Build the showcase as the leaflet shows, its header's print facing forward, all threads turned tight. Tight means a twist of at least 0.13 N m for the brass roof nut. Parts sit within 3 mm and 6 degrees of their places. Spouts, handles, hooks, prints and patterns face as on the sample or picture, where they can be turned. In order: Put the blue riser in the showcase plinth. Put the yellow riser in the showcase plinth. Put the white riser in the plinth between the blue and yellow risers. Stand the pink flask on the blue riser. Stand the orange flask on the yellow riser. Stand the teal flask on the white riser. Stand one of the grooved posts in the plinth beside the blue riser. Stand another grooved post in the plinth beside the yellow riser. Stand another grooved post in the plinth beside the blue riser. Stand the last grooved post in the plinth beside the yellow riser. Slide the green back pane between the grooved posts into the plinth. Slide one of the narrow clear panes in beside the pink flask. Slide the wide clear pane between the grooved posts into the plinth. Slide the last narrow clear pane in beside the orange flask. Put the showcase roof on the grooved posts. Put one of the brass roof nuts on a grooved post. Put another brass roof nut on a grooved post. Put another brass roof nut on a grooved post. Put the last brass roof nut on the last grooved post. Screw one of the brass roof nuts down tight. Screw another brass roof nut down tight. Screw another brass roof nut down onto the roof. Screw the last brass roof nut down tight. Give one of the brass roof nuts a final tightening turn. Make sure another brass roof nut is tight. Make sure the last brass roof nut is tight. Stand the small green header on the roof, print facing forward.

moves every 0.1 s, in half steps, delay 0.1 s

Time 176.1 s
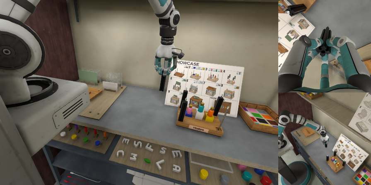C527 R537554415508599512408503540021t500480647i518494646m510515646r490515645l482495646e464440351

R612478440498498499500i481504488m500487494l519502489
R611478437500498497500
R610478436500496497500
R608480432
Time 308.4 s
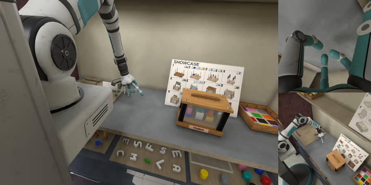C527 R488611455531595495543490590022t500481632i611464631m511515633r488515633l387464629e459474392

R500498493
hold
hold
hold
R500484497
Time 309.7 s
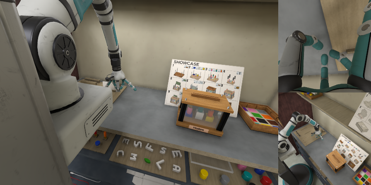C527 R465606456506600499485502599022t500481632i611464631m511515633r488515633l387464629e454466389

R483524503500484510500
R498516499
hold
hold
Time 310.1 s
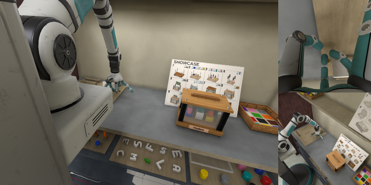C527 R460610458500600499473501596022t500481632i611464631m511515633r488515633l387464629e454470391

hold
R504486508500498500500
R509472521500494500500
R517452544500490500500
R522446565500488500500
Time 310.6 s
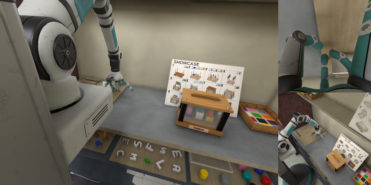C527 R461607460500600499471501596022t500481632i611464631m511515633r488515633l387464629e454470391

R518480582502486501500
R512528583502486501500
R506566553501490498500
R503584517501496498500m501503503
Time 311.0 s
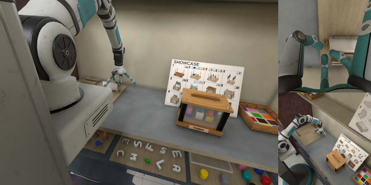C527 R464603477499600500462500592020t500481632i611464631m510512630r488515633l387464629e456479395

R500572500
R501544496
R501526496
R501518498
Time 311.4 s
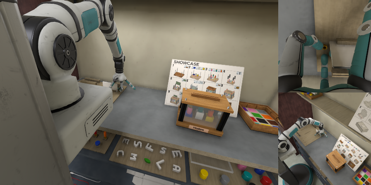C527 R465618479500600500460500592022t500481632i611464631m511515633r488515633l387464629e456491400

R501510498
hold
Rm500501501
Rr500501501
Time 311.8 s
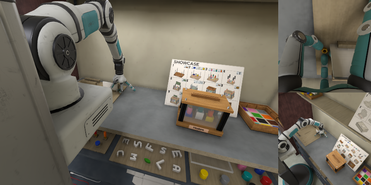C527 R465620479500600500460500592021t500481632i611464631m512515632r489515632l387464629e456493400

Rt500501501i502499498m499500501r501500501
Rt500504501m497497501r503497501
hold
Rt500505500m497497500r503496500
Rt500505500m497496500r503496500
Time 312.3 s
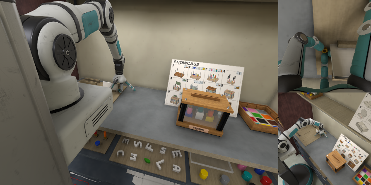C527 R465620480500600500460500592014t500485632i611464631m509512632r491512633l387464629e456493400

Rt500505500m497496500r503496500
Rt500499500m500501500r501498500
Rt500505496i500500499m497496496r503496496l502500502
Rt500511490i498501502m494492491r506492491l505501505
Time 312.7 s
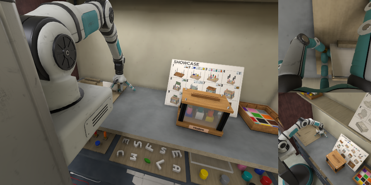C527 R465620480500600500460500592009t500487633i611464631m508511633r493510633l387464629e456493400

Rt500515487i495502504m491488489r508489489l506502505
Ri494502505l506502505
Ri493502506l506502505
Rl506502505
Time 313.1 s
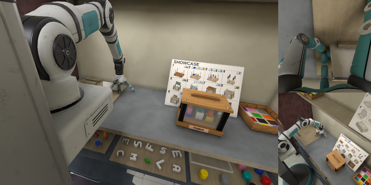C527 R465620479500600500460500592008t500488632i609465633m508510632r493509632l394465635e456493400

Rl506502505
Ri492503506l506502504
R502500497
R502490497
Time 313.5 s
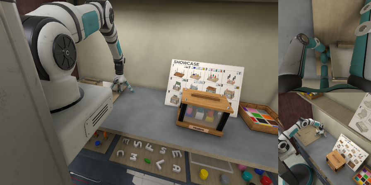C527 R464620479499600500460500592008t500488632i607465635m507510632r493509632l400467640e456494400

R504474498m492488489l503501502
R511456495501506498500r509490489l504501502
R523442492501514498500
R558440485501532498500
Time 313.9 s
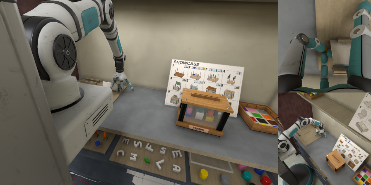C527 R465615479500600500462500592008t500488632i597469642m507510632r493509632l403469642e456490399

R589446475500552500500l503501502
R603452466500564500500
R603452456500566500500
R597452444500566500500
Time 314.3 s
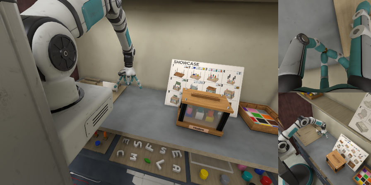C527 R485603474500600500502500600008t500488632i596469643m507510632r493509632l407470644e464480394

R593450436500568500500l499500499
R589450431500568500500
R588450428500566500500
R588452428498566499500m493488489l502501501
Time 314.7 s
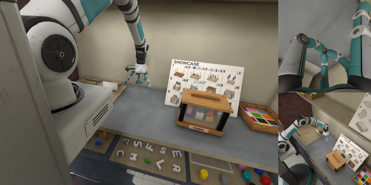C527 R505592460500600501551499586008t500488632i596469643m507510632r493509632l407470644e474469385

R588452428498566499500
R589454431500566500500
R594456434500566500500
R596458438498566499500
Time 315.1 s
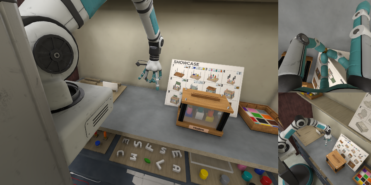C527 R522583447500600501583500556008t500488632i596469643m508510632r493509632l409471645e481460375

R596458441497566500500
R600460443500566500500
R603462446500566500500
R604464447500566500500
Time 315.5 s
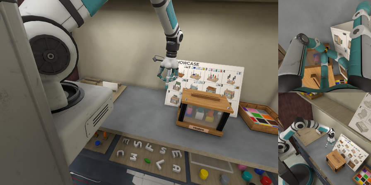C527 R544574434500600500600500509008t500488632i596469643m508510632r493509632l409471645e489457367

R602470450498566499500
R591480455498558499500
R576492463501548498500
R544510477501528498500
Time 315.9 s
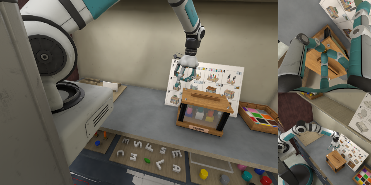C527 R568568423500600500591500458008t500488632i596469643m508510632r493509632l409471645e498460362

R513520489498510499500
R497516498
hold
hold
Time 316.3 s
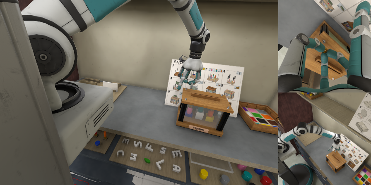C527 R572572421500600500587500450008t500488632i596469643m508510632r493509632l409471645e502464362

hold
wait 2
R497498500
R494498501
hold
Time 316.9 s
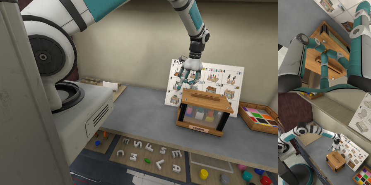C527 R571572421500600500587500450008t500488632i596469643m508510632r493509632l409471645e502464362

hold
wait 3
Rt500515487m493487489r509491490l501500500
hold
hold
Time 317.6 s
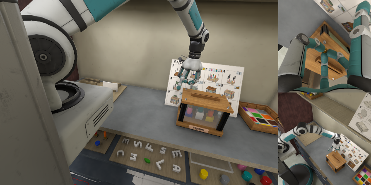C527 R571572422500600500587500450008t500488632i596469643m508510632r493509632l410471645e502463362

R498512499
R500526497
R500532497
R500528497
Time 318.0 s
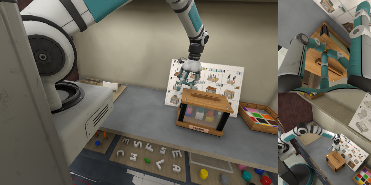C527 R571575422500600500587500450008t500488632i596469643m508510632r494510632l410471645e502465362

R498520499
R498512499501502498500
R497508498502512501500
R496506499500526500500t500507495m488487485r505491492l501500500
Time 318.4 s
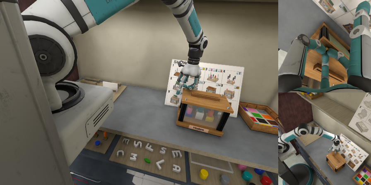C527 R571579421500600500587500450006t500491630i596469643m509510633r495510631l410471645e503467363

R496502499500548500500t500504500m488490488r506491494
R496500499500568500500
R496500499500578500500m487491487
R497500500500576500500
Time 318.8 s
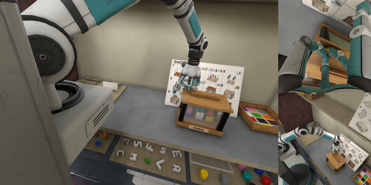C527 R571580421500600500565500424000t500496626i596469643m510506632r497508629l411471645e504467363

R497502500500566500500m486491485
R497502500500552500500
R496502502500528500500
R497502500500510500500t501503499m484491484r506491492
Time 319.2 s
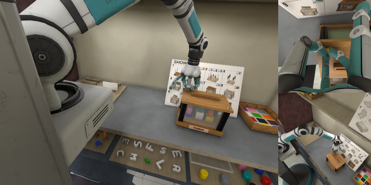C527 R571580421500600500522500403000t500496626i596469643m510507632r497508630l411471645e504467363

hold
Rt501502500m484491483
Rt501502500i503499498m490491488r505493494
Rt500501500i501500499m496497496r502498498
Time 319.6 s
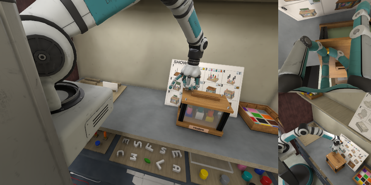C527 R571580421500600500518500402000t500496626i596469643m510507632r497508630l411471645e504467363

Rt500499500i501500500m501500500r501500500
Rr500501500
Rm500500499
R497500500t500498501m499500499r499501500
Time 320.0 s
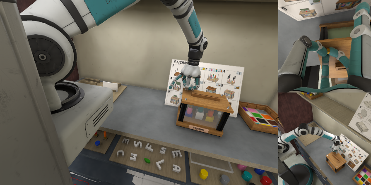C527 R571580421500600500518500402003t500496625i595470643m512508634r496509630l411471645e504467363

Rt500494502i502499499m500502498r498503500l497499499
Rt500488505i507497495m500505499r494506501l490497495
Rt500485507i509497494m500506499r493506502l484495491
Rt500485508i511496491m499505500r495503502l484495490
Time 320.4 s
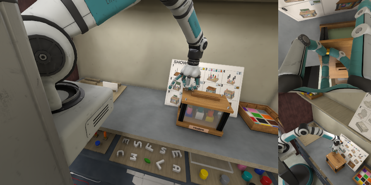C527 R571581421500600500518500402009t500492626i599468641m512511632r494512630l408470644e504468363

Rt500494504m499502501l488496491
Rt500501501i507498494l491497493
Ri505498495l494498495
hold
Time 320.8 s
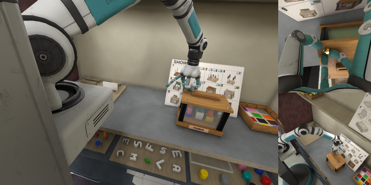C527 R571581421500600500518500402022t500480633i609465633m512515633r489515632l392465633e504468363

Rl498500498
R500496497
R500492497i501500499l499500499
R499486494l497499497
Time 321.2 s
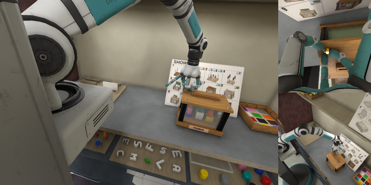C527 R571581421500600500518500402020t500482633i612463630m511515633r489515632l388464630e504468363

R498486489
R494492484l497499497
R493496483l498499498
R493498485
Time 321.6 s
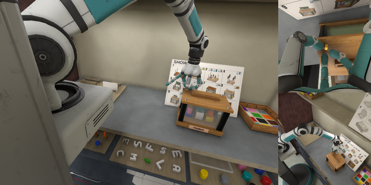C527 R571579420500600500518500402020t500482633i613463629m511515633r489515632l388464630e503465362

R494498491l499499499
hold
hold
hold
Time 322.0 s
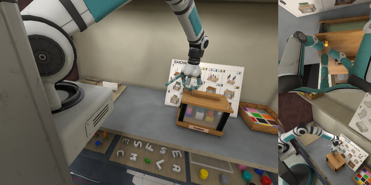C527 R570579418500600500518500402020t500482633i613463629m511515633r489515632l387463629e503464361

R502498497
R503498495
R505500493
R505500493
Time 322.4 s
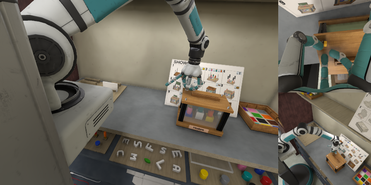C527 R571579418500600500518500402020t500482633i613463629m511515633r489515632l387463629e503464361

R505498496m499500499
R505498496
R503498495
R503498495
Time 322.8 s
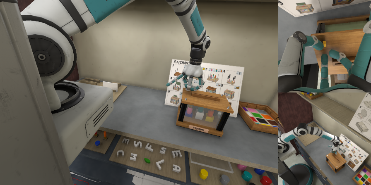C527 R572579417500600500518500402020t500482632i613463629m511515633r489515632l387463629e504465361

R503498495
R503496495
R505492496
R505488496
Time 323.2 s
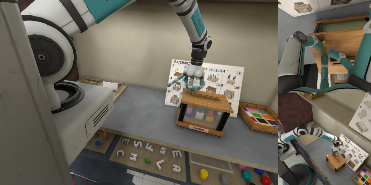C527 R573579416500600500518500402020t500482633i613463629m510515632r489515632l387463629e504465361

R503478502
R500470510
R498470513
R499474512
